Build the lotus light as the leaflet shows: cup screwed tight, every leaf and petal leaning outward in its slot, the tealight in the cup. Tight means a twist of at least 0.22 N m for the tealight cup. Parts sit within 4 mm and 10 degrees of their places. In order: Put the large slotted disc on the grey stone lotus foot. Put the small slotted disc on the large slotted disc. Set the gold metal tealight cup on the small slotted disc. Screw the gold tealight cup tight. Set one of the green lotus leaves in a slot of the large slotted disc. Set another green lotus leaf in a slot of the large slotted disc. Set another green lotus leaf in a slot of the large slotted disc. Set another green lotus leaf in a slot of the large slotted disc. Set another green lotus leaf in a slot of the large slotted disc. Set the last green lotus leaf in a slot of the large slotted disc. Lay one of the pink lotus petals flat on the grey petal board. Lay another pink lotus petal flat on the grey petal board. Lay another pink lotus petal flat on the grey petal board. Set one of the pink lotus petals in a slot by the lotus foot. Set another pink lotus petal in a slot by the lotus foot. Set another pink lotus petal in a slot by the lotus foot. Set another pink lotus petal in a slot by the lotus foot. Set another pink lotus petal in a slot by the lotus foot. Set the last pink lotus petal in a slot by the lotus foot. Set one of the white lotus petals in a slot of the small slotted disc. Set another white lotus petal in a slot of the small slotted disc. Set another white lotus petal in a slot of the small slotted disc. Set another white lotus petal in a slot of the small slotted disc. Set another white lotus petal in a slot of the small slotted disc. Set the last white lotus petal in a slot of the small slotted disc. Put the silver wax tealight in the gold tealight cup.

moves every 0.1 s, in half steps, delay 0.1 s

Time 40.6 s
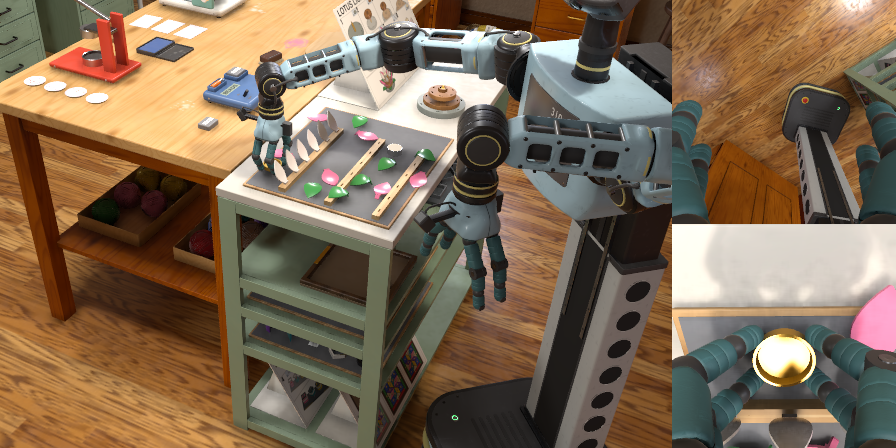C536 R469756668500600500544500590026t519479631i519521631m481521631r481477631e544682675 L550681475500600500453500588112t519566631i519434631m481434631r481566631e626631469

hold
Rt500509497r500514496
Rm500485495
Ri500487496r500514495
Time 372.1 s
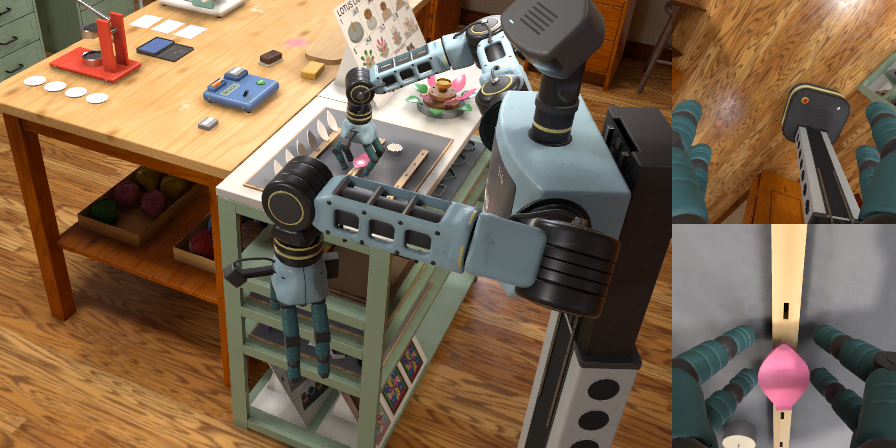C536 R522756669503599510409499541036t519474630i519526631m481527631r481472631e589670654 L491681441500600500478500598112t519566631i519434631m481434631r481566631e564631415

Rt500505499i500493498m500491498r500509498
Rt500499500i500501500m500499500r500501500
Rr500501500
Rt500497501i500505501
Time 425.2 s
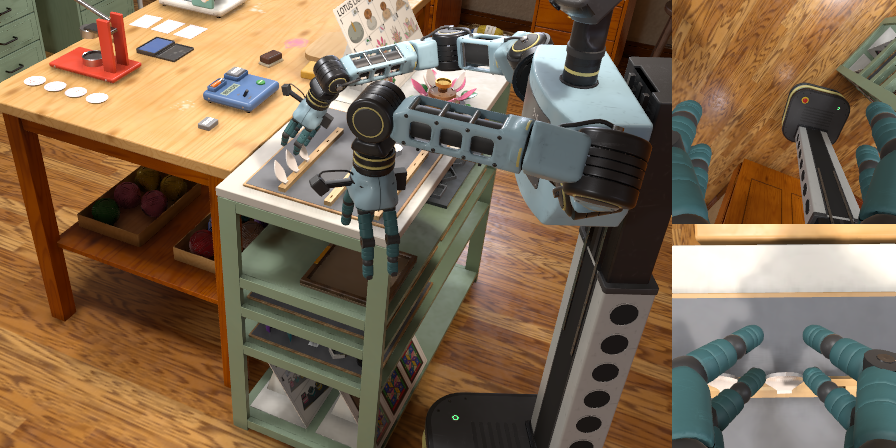C536 R483746678462591519545499589026t519478631i519521631m481523631r481478631e576690692 L517681491500600500478500597112t519566631i519434631m481434631r481566631e589631465

R502466499
R502464499r500502499
R502466499
R503474501
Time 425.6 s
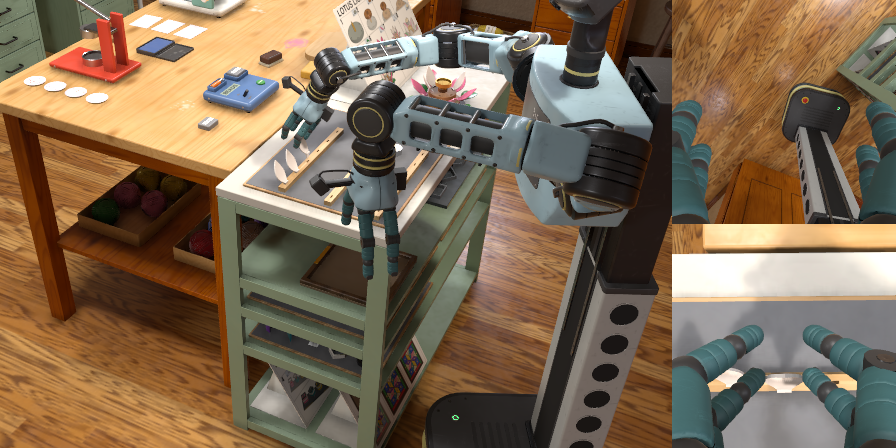C536 R483741678462591519545499589026t519478631i519521631m481522631r481478631e576689693 L517681491500600500478500597112t519566631i519434631m481434631r481566631e589631465

Rr500503500
Rm500497499
hold
R502498499
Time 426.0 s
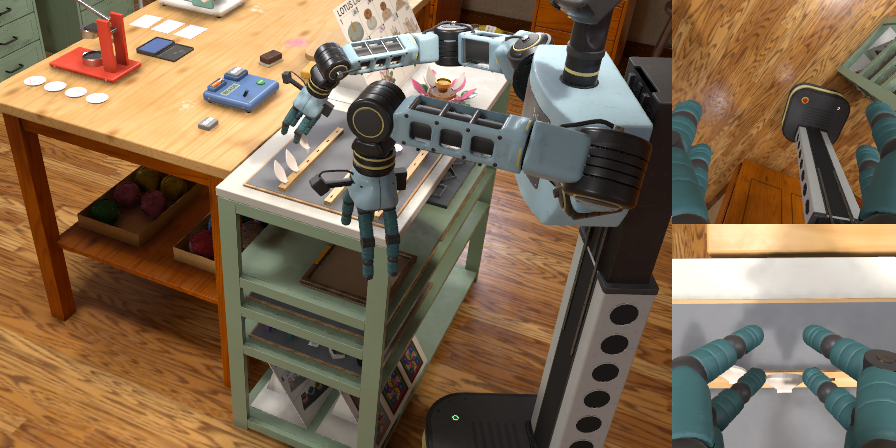C536 R483739678462591519545499589026t519478631i519521631m481522631r481478631e576688693 L517681491500600500478500597112t519566631i519434631m481434631r481566631e589631465

hold
R503494501
R509472505
R517442512500502500500r500504499
R531414527499508498500
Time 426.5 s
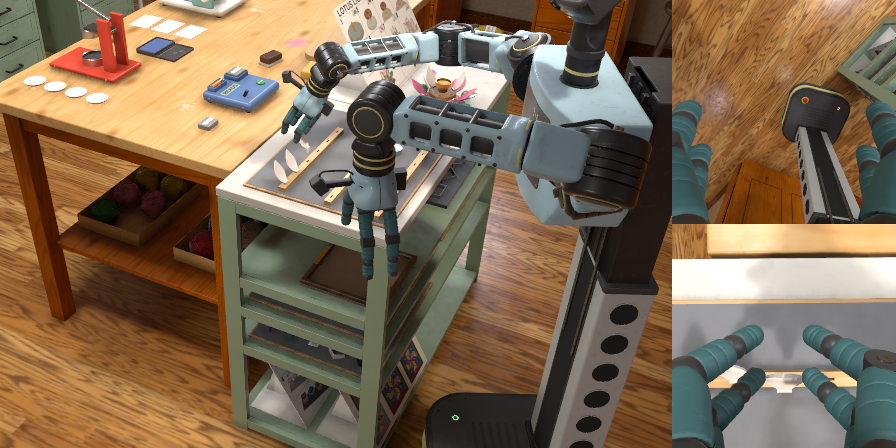C536 R484737678462591519545499589026t519478631i519521631m481522631r481478631e577687694 L516681491500600500478500597112t519566631i519434631m481434631r481566631e589631465

R549402547496516497500
R573414569494524496500
R593438588493532495500
R608464601492538493500
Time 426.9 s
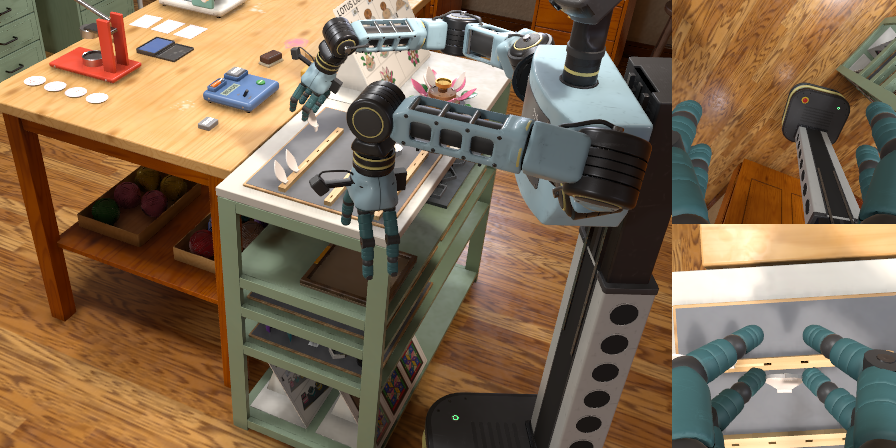C536 R492723686465591521552501585026t519478631i519521631m481522631r481478631e586681699 L516681491500600500478500597112t519566631i519434631m481434631r481566631e589631465

R614482608494542492500
R616494608494544492500
R614498608495546494500r500504499
R613498606495548494500
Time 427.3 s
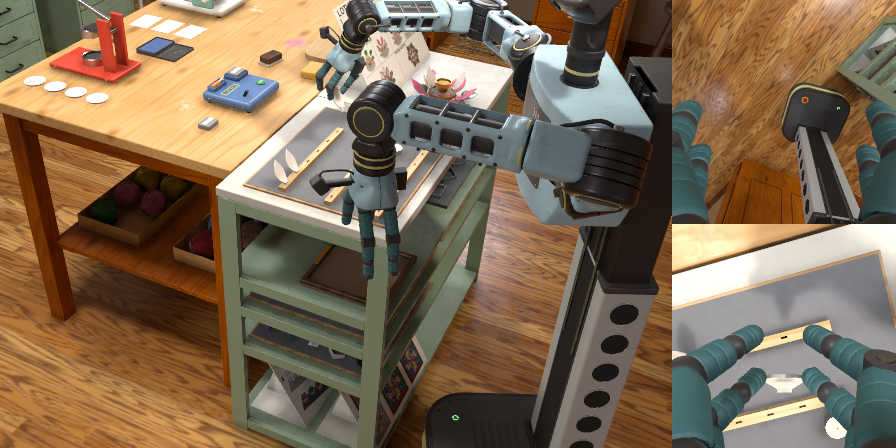C536 R510720702473593524570502571026t519478631i519521631m481522631r481478631e602673704 L517681491500600500478500597112t519566631i519434631m481434631r481566631e589631465

R612498604497550495500
R611498602497552495500e574458498
R609498603500552496500e568466494
R609498603500552496500m500496500
